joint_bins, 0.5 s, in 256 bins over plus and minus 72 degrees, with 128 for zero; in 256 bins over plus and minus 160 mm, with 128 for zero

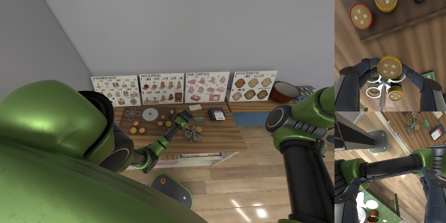R joints -4 76 129 -3 115 2, 274 -203 1500, 0 0 -100, 100 0 0, 126, tips 0 -75 146, 12 74 147, -12 74 147. L joints -9 5 95 -12 -62 -161, 561 164 881, 0 0 -100, 99 13 0, 43, tips 0 30 145, 12 -30 147, -12 -30 147. Torso joints 709. Base. Head 33 54. Camera 96 40 1706, 49 32 -81, 54 -84 0

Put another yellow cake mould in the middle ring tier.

128 128 128 128 128 128 255 128 128 128 128 128 128 128 128 128 124 133 121 128 130 128 57 128 128 128 128 128 128 128 128 128 128 128 128 128 128 128
